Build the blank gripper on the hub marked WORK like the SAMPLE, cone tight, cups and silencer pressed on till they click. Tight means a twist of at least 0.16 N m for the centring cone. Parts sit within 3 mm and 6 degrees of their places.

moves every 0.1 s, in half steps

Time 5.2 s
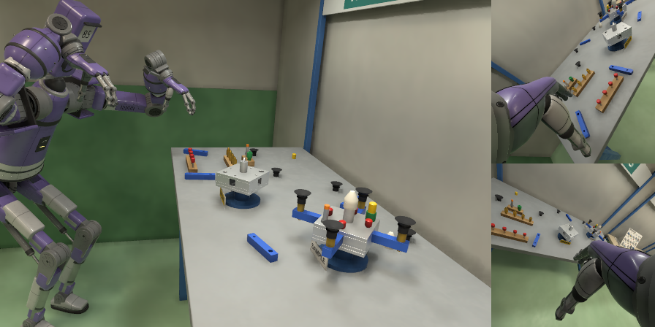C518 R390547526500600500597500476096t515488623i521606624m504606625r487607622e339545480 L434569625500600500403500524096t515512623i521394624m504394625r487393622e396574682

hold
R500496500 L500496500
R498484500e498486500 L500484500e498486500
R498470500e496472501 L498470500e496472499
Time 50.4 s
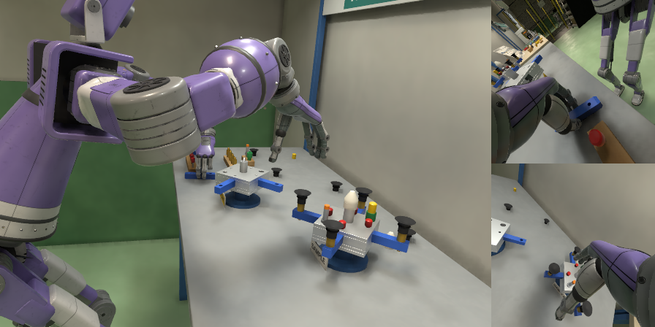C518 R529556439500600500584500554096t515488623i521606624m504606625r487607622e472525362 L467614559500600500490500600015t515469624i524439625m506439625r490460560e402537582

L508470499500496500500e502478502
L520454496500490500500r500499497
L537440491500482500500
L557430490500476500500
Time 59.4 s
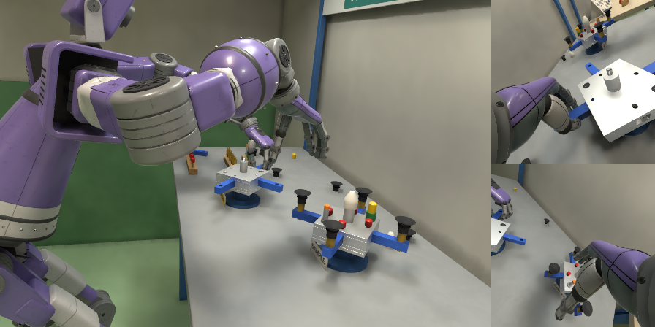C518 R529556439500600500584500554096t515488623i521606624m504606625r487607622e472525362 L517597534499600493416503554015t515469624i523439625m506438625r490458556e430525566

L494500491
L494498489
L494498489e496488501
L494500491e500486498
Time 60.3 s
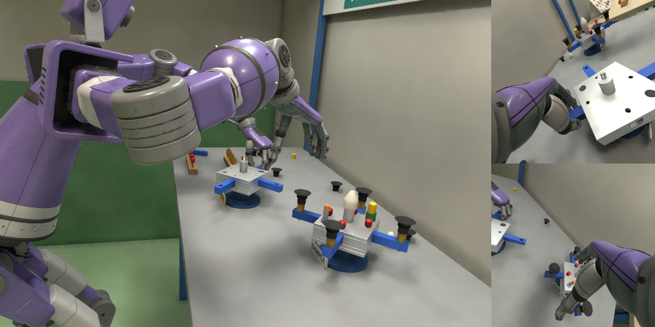C518 R529556439500600500584500554096t515488623i521606624m504606625r487607622e472525362 L515597532499600493416503554016t514469624i523438625m506438625r490458556e430522566

Lt500501500i500499500m500499500
Lt500501500i500498500m500498500
Lt500501500i500497500m500497500
Lt500502500i500497500m500497500
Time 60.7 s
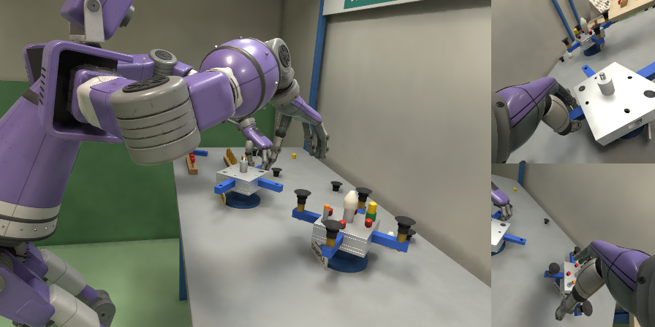C518 R529556439500600500584500554096t515488623i521606624m504606625r487607622e472525362 L515597532499600493416503554021t514471624i523436625m506435625r490458556e430522566

Lt500507500i500493500m500492500r500501504
Lt501507500i500493500r500502506
Lr500502506
Lr500501505
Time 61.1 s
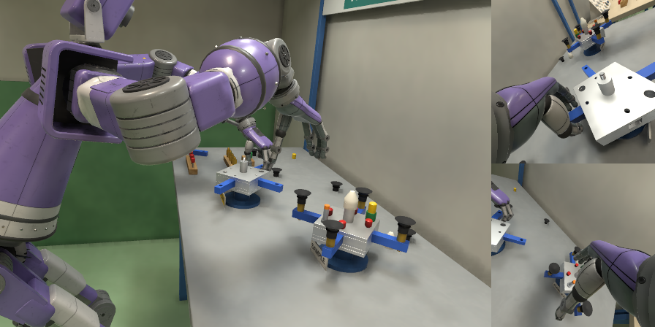C518 R529556439500600500584500554096t515488623i521606624m504606625r487607622e472525362 L515597532499600493416503554034t515478624i523429625m506428625r490460562e430522566

L500494502r500500504
L500486502
L499470504500498500500
L496454509500496500500r500500501
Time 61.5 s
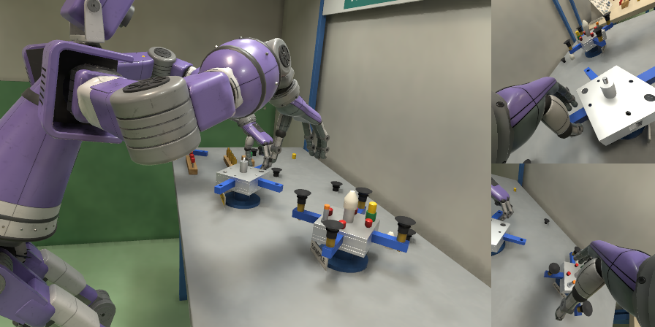C518 R529556439500600500584500554096t515488623i521606624m504606625r487607622e472525362 L515592532499600493415503553035t515478624i523428625m506428625r490460565e429520566

R500500500 L486450525500488500500
L472454550500474500500
L457466575502462500500
L444478593502452500500e425448536
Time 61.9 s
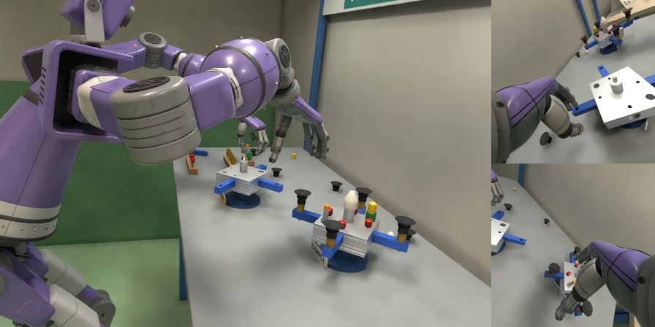C518 R529556439500600500584500554096t515488623i521606624m504606625r487607622e472525362 L508584545501600494406503534036t515479624i523428625m506428625r490460566e421510571

L437490601500446500500e423466536
L436498605500444502500e419484537
L436506605502444502500e423506536
L437512603502444502500e418532539
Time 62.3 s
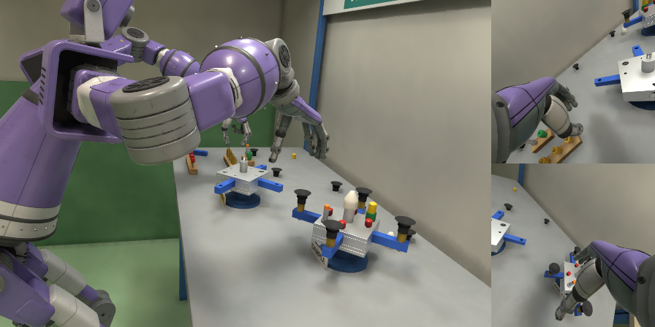C518 R529556439500600500584500554096t515488623i521606624m504606625r487607622e472525362 L494584567503600495400502494036t515479624i523428625m506428625r490460566e403506579

L438514605502442502500e419550537
L436518607502440502500e424554530
L436522607503442504500
L440520604502444502500
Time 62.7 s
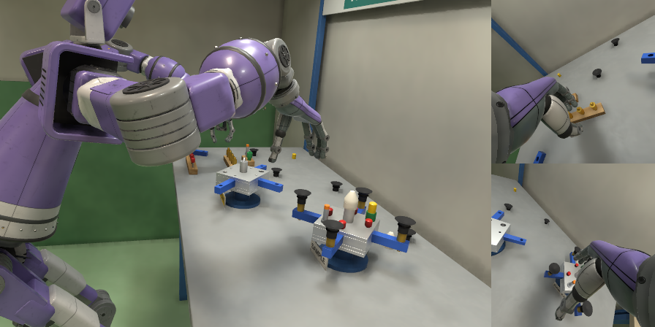C518 R529556439500600500584500554096t515488623i521606624m504606625r487607622e472525362 L481588590503600498412502453036t515479624i523428625m506428625r490460566e387516585

L438524605502444502500
L439528600501446504500
L441532600501446504500
L441534600503446504500
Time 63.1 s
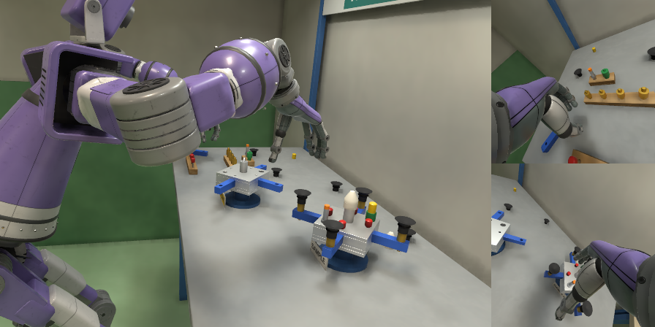C518 R529556439500600500584500554096t515488623i521606624m504606625r487607622e472525362 L468594611502600499437500422036t515479624i523428625m506428625r490460566e380521586

L440536598502448502500
L442542596500448502500
L450544582500456502500
L464542561502468502500
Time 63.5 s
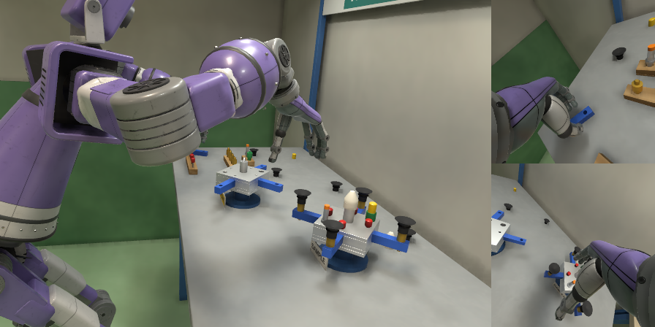C518 R529556439500600500584500554096t515488623i521606624m504606625r487607622e472525362 L456603630501600499468500405036t515479624i523428625m506428625r490460566e380526587

L477538541502478502500
L489532520500488502500
L497520507
hold
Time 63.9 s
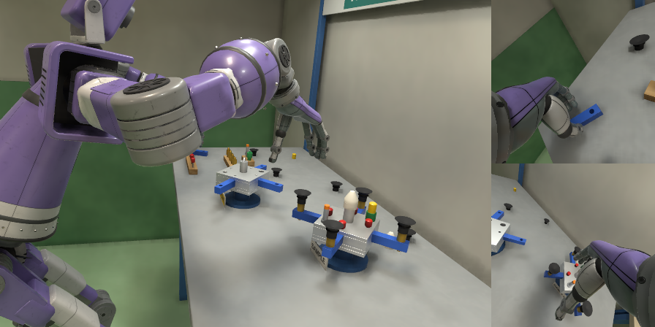C518 R529556439500600500584500554096t515488623i521606624m504606625r487607622e472525362 L454608634500600500476500403036t515479624i523428625m506428625r490460566e382529586

L500502500
hold
hold
L502512498
L501524496
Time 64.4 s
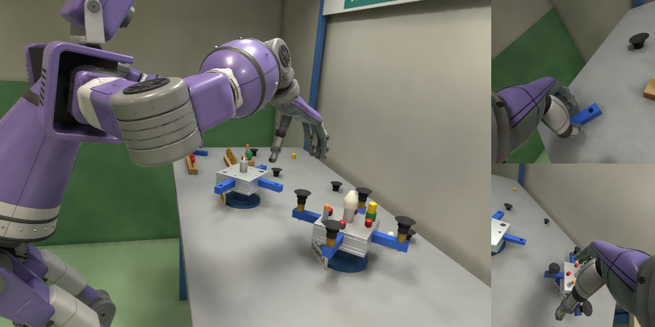C518 R529556439500600500584500554096t515488623i521606624m504606625r487607622e472525362 L454609634500600500475500403036t515479624i523428625m506428625r490460566e383529586

L501528496e510506498
L502526498502502500500e510504498
L500516498
hold
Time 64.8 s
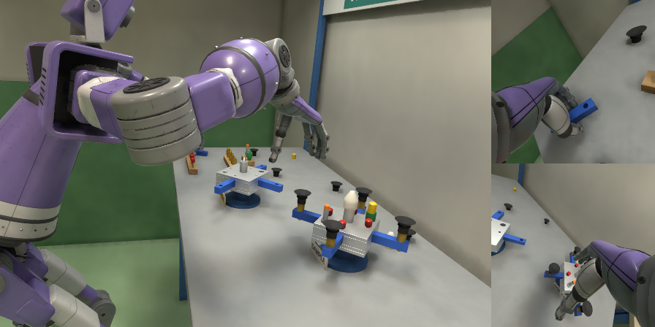C518 R529556439500600500584500554096t515488623i521606624m504606625r487607622e472525362 L454614633500600501474501403036t515479624i523428625m506428625r490460566e385531586

L500500500
hold
Lt500498500i500502500m500502500
Lt500496500i500504500m500505500
hold
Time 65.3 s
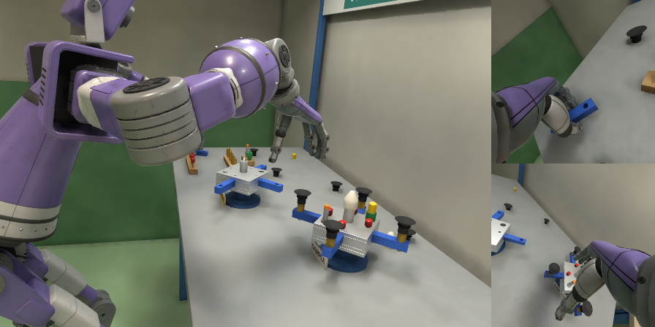C518 R529556439500600500584500554096t515488623i521606624m504606625r487607622e472525362 L454614633500600501475501403030t515476624i523431625m506431625r490460566e385531586

Lt500497500i500504500m500505500
Lt500497500i500504500m500505500
Lt500497500i500504500m500505500
Lt500497500i500504500m500505500
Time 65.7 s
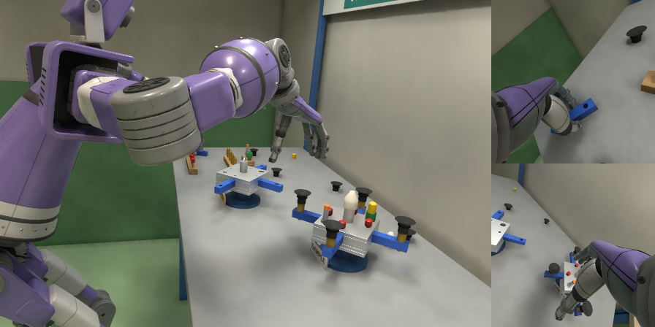C518 R529556439500600500584500554096t515488623i521606624m504606625r487607622e472525362 L454614633500600501475501403021t515472624i523436625m506437625r490460566e385531586

Lt500497500i500504500m501500500
Lt500497500i500504500m500499500
Lt500501500i500504500
Lt500497499i500501499m500502499
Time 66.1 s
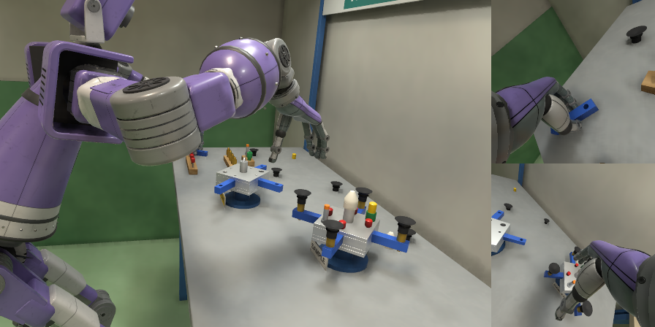C518 R529556439500600500584500554096t515488623i521606624m504606625r487607622e472525362 L454614633500600501475501403019t515472624i524439626m506437625r490460566e385531586

Lt501490497i500504498m500506498r500500498
Lt501483496i499506498m500508497r500500497
Lt501484495i499507498m499508497r500500497
Li499508497r500500497
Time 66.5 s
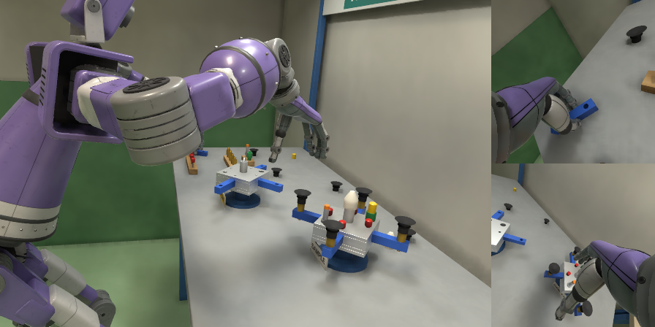C518 R529556439500600500584500554096t515488623i521606624m504606625r487607622e472525362 L454614633500600501475501403015t515469624i524439625m506439625r490460563e385531586

Lr500500497
L500498500m500508497r500500497
L500488500t501485496i498508498r500500497
L500476498500502500500
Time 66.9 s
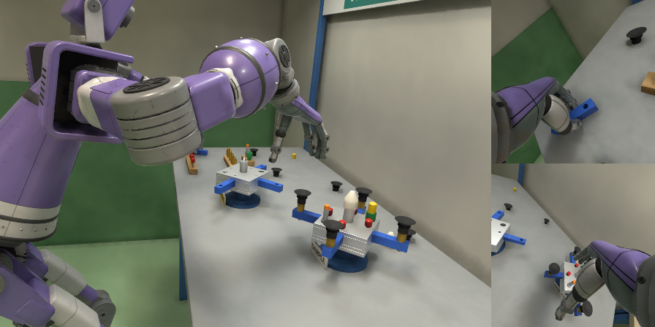C518 R529556439500600500584500554096t515488623i521606624m504606625r487607622e472525362 L454613633500600501474501403015t515470624i523439625m506439625r490460559e384530586

L502458487500514500500r500499497
L505446473500528500500
L508444456500544500500
L509452446498554500500r500499499
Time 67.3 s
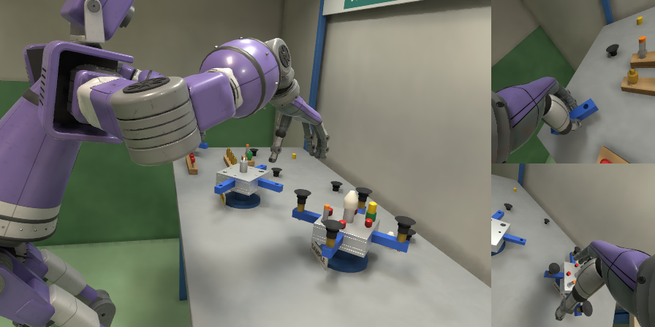C518 R529556439500600500584500554096t515488623i521606624m504606625r487607622e472525362 L455602627500600501452501412015t515470624i523439625m506439625r490459557e377526587

L509458439498562500500e449482497
L509464437498566500500e461482497
L509470435500566500500
L511474435500566500500
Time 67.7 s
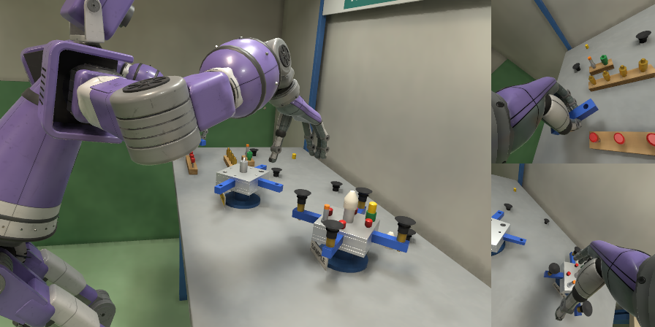C518 R529556439500600500584500554096t515488623i521606624m504606625r487607622e472525362 L457595613500600501417501444015t515470624i523439625m506439625r490458556e367523586

L511478437498566500500
L511478439498564500500
L511480437498564500500
L511482435498564500500
